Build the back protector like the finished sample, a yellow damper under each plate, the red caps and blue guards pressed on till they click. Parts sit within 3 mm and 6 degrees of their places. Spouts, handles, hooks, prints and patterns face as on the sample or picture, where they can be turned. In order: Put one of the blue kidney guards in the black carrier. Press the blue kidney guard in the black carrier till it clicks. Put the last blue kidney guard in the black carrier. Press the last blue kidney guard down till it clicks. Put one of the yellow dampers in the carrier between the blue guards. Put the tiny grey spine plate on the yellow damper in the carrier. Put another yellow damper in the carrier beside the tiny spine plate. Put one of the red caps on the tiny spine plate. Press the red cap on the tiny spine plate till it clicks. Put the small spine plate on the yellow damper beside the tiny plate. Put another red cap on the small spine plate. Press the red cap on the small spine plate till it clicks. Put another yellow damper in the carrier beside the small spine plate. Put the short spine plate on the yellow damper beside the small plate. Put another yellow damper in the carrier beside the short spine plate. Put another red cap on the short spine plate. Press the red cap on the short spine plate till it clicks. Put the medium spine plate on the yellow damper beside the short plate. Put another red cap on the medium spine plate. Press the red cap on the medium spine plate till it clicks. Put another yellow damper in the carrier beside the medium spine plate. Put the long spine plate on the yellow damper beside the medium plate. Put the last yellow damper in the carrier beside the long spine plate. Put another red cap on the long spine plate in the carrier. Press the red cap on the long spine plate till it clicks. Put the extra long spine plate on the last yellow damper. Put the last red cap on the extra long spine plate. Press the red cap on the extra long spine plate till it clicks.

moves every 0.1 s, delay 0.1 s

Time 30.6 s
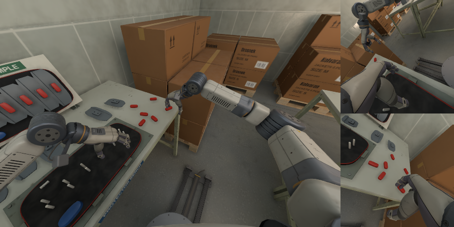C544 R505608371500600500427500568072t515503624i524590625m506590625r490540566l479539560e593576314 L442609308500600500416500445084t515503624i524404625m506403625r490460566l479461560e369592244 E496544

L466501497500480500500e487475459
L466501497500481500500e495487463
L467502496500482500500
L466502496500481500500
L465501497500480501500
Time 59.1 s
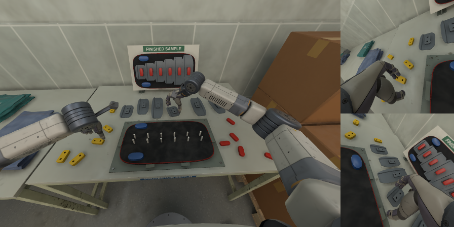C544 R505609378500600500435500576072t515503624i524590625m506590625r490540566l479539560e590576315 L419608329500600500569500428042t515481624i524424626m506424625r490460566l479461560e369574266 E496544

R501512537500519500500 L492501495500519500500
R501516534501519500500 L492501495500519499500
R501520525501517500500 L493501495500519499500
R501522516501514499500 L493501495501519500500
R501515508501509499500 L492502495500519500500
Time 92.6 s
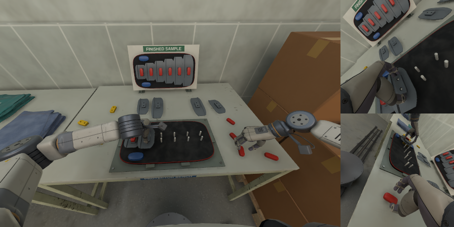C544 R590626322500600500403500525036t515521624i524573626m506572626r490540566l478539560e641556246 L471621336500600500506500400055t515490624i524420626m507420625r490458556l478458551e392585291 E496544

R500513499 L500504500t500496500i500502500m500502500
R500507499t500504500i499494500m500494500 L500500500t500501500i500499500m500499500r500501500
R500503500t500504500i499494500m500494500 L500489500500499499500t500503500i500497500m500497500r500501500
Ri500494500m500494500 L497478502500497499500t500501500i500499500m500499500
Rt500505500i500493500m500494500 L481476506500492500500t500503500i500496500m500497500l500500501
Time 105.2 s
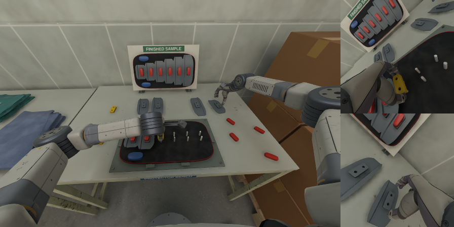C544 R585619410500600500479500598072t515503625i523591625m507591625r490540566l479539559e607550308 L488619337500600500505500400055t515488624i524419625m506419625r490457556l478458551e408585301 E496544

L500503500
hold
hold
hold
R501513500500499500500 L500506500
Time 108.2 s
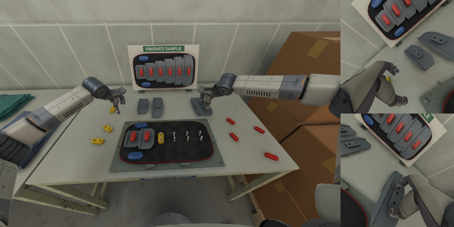C544 R549610382500600501484499599055t515510624i523580626m507580625r490542556l478542551e611537303 L422613383500600499502499400072t515497624i524410625m507410625r490460566l478461559e382573286 E496544

R454500467499502501500e484494511 L456505532
R454500467499503500500e481494513 L459510530501501500500
R454500466e475495516 L468516523
R454500466500502500500e474495516 L481519514
R454500465500502501500e469495517 L492515506
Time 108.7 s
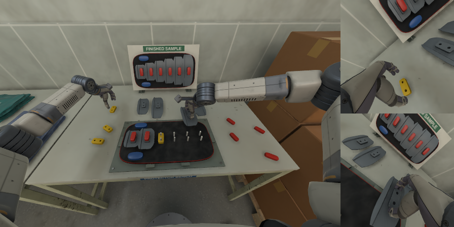C544 R524610364500600500488500599055t515510624i523580626m507580625r490542556l478542551e602535309 L401618397501600500501500400072t515497624i524410625m507410625r490460566l478461560e387573291 E496544

R453500465499502501500e463496518
R454500466499502500500e460495517
R454501466500502500500
R455502466500502500500
R458504469499502500500
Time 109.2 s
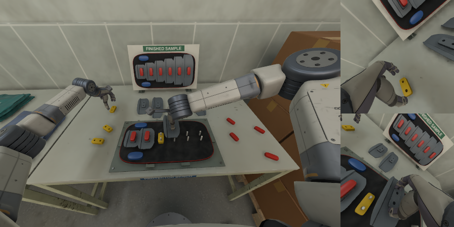C544 R500610345500600501492499600055t515510624i523580626m507580625r490542556l478542551e583532318 L400620398500600500501500400072t515497624i524410625m507410625r490460566l478461560e389574292 E496544

R469511477499502500500e463506510
R481516486e473506506
R492512495e487506503 L500500500
hold
hold
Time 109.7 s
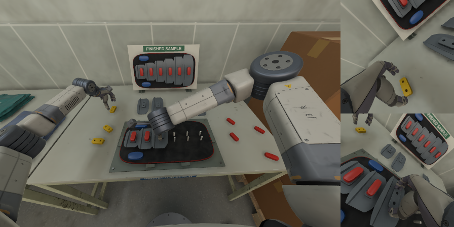C544 R488615336500600500494500600055t515510624i523580626m507580625r490542556l478542551e566535322 L400621398500600500501500400072t515497624i524410625m507410625r490460566l478461560e389574292 E496544

hold
R500500501500501500500
R499501502500502500500
R499503501
R499504500
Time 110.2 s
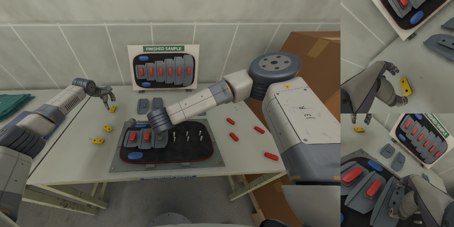C544 R488616337500600500496500600055t515510624i523580626m507580625r490542556l478542551e566536322 L400620398500600500501500400072t515497624i524410625m507410625r490460566l478461560e388574292 E496544

R500504500t502516499m499493499r500501500
R500505500
R500505500
R500505500
hold
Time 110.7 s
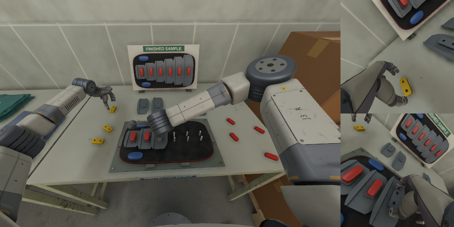C544 R488618337500600500496500600055t516510625i523580626m506580625r490543556l478542551e565537323 L400620398500600500501500400072t515497624i524410625m507410625r490460566l478461560e388574292 E496544

hold
hold
R500505500 L500512500
R500510500 L500524500
R500510501 L500527500
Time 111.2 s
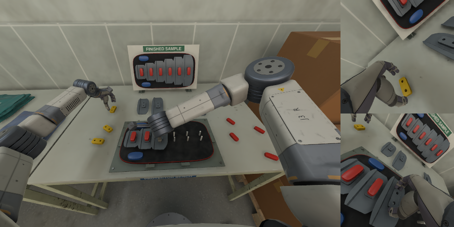C544 R488620337500600500496500600055t516510625i523580626m506580625r490543556l478542551e565539323 L400624398500600500501500400072t515497624i524410625m507410625r490460566l478461560e389575293 E496544

R500506501t500512499i500494499m500495499 L500521500t500493500i500506500m500506500
R500503500t500504500i500498500m500498500 L499513499t500487500i500512500m500512500
R500500500t500499500i500501500m500501500 L500507499t500488500i500512500m500512500
R500488500t500497500i500503500m500504500 Lt500489500i500511500m500511500
R504477501500499500500t500499500i500501500m500501500e509483496 L500503500t500496500i499500500m500501500
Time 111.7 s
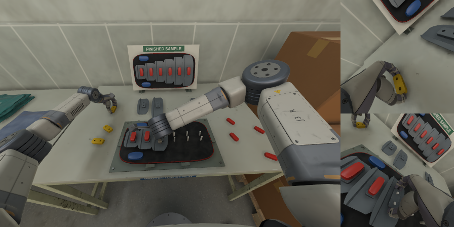C544 R488622337500600500496500600058t516508625i524581626m506581626r490543556l478542551e564541324 L400631398500600501501501400056t515490624i524419626m507418626r490460566l478461560e390579292 E496544

R521476506500497500500t500498500i500503500m500503500e528480492 Lt501489499i499502499m500502499r500500497l501500498
R539482512500495500500i500505500m500505500r500498504l500498504e548485487 L500502499t501484498i499504499m500504498
R552491517500494500500t499499500r500499504l500499503e559492482 L500500500r500500497l501500497
R555498518500494500500r500498507l501498505e561497478 L501495501t500485499i499509500m499508499r500500497
R555500518500494500500l501499503e560500474 L501481500l501500498
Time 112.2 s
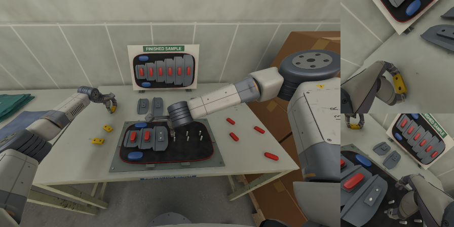C544 R505613343500600500488500599066t516506625i524587626m506587626r490541560l478540554e582533318 L400631398500600500501500400055t515488624i524418625m507418625r490460563l479460557e390579292 E496544

R554500517500494500500r500499505e555502471 L503467497r500500497l500500498
R555500516500494500500r500500502l500500502e552504467 L514462490
R555500516500494500500r500500502e547505465 L529465483t501484498r500499497l500500498e487486493
R555500517500494500500l500500502 L540475477
R555499518500494500500e540515463 L546486474499499500500i500507499r500499498l500499498
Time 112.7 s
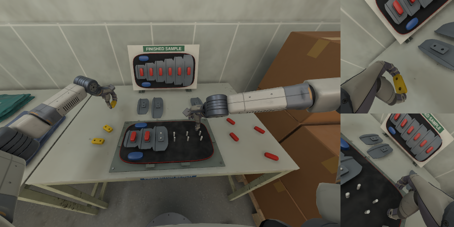C544 R534613352500600500477500597066t515506625i524587626m506587626r490540566l478539558e611535302 L408615393500600501501501400055t515488625i523419626m506419625r490460559l479460554e386573290 E496544

R555500518500494499500l501500501 L548496472
R555501518500494499500l501500501e529516466 L549499472
R554500517500494500500e524518469 L549500472i500508499r500499499l500499499
R555500517500494500500e519513472 L549500471
R555500517501493500500e513508478 L549500472
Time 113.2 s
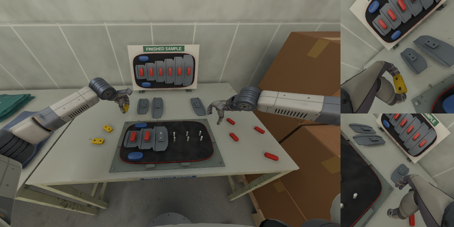C544 R563613361499600499467500594066t515506625i524587626m506587626r490540566l479539559e629544284 L434613378500600500502500400055t515488624i524419625m506418625r490458557l478459552e384574288 E496544

R555501518501493499500e510506482 L549501472499499500500r499499499
R554505517500494499500e506506489 L549500472
R551511516500494500500e503507495 L549501472
R538516512500495500500 L549500472
R523519507500496499500 L549500472500499500500
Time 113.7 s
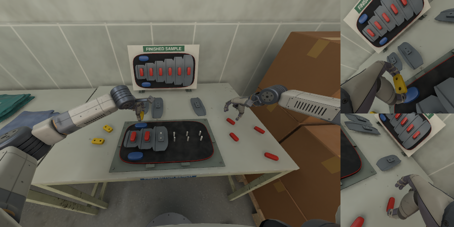C544 R591616371499600500457500590066t515506625i524587626m506587626r490540566l479539559e633547276 L461613363500600500503500400055t515488624i524419625m506418625r490458556l478458551e390576293 E496544

R510513504 L549500471e528505518
R503505501 L548500472e529503518
L549499472
L549500471
L549501472
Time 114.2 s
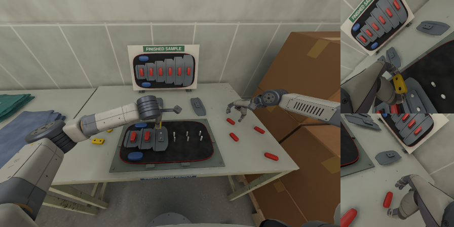C544 R596621372500600500454500589066t515506625i524587626m506587626r490540566l479539559e633549277 L487613348500600500504500400055t515488624i524419625m506418625r490458556l478458551e406580303 E496544

L546502474499499500500
L534507480e532505509
L522511487
L510508494
L503503498
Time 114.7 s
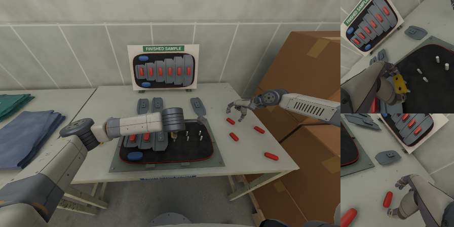C544 R595620372500600500454500589066t515506625i524587626m506587626r490540566l479539559e633549277 L505616338499600500505500400055t515488624i524419625m506418625r490458556l478458551e424583309 E496544

hold
hold
L499503501
L499505501
L499506500
L500506500
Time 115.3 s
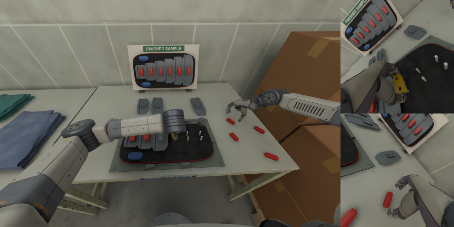C544 R596620372500600500454500589066t515506625i524587626m506587626r490540566l479539559e633549277 L505617338500600499505500400055t515488624i524419625m506418625r490458556l478458551e425584308 E496544

L500505500
L500504500
L500503500
hold
hold
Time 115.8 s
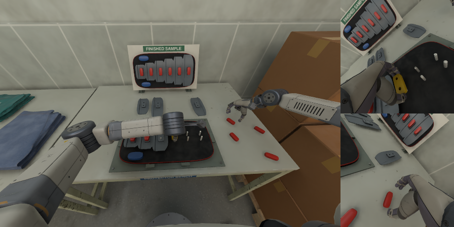C544 R596620372500600500454500589066t515506625i524587626m506587626r490540566l479539559e633549277 L505620338500600499505499400055t515488624i524419625m506418625r490458556l478458551e424585308 E496544

hold
R500512500500495500500 L500506500
R499524499501491500500 L500513500
R499526500 L500515501
R500521500500498500500t500505500i500495500m500494500 L500513500
